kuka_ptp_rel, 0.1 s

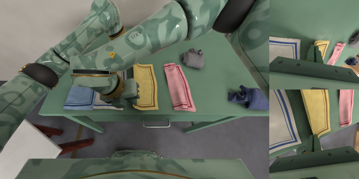R joints 120 -7 -106 107 -115 114 72, 366 7 827, 7 -40 -91, 0 -92 40, 3. L joints 80 15 -54 83 109 -114 -85, 586 9 829, 0 -40 -92, 0 -92 40, 3. Torso joints 173. Base. Head 0 60. Camera 212 0 1187, 50 0 -87, 0 -100 0

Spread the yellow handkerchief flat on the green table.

R: PTP_REL {A1 -0.62, A2 -1.71, A3 -0.60, A4 -1.93, A5 -0.07, A6 -0.06, A7 -0.18}
R: GRIP(5.7)
L: PTP_REL {A1 -0.93, A2 0.86, A3 0.40, A4 0.17, A5 -0.10, A6 0.30, A7 -1.13}
L: GRIP(5.5)
